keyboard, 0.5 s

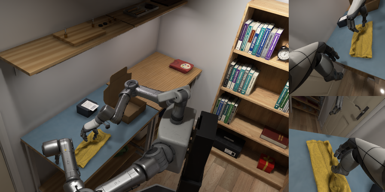R -223 1276 1178, 0 100 1, -97 0 -24, 32, tips 15 27 134, 24 75 136, 6 75 135, -12 76 131. L -369 1221 964, 0 100 0, 27 0 -96, 50, tips 13 -18 134, 25 -84 135, 6 -84 135, -12 -84 132. Base. Camera 2161, 6 60 80, 99 -10 0

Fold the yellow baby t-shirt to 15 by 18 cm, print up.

R> a26 f4 s39 q17 x1 L> a5 s25 e16 z6 thumb 0 2 0 index 0 -3 0 middle 0 -3 0 ring 0 -2 0
